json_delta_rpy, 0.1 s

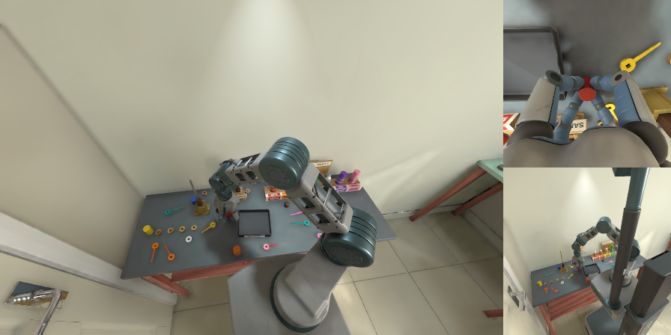R 431 156 33, 0 0 -100, 85 53 0, 20, tips 0 -20 155, 21 0 156, 0 19 157, -19 0 157. Base. Camera 18 145 788, 66 -16 -73, -23 -97 0

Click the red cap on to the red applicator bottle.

{"arm": {"position": {"x": -0.2, "y": -2.5, "z": 11.5}, "rotation": {"roll": 0.1, "pitch": 0.3, "yaw": 0.2}, "grip": 0.04}}
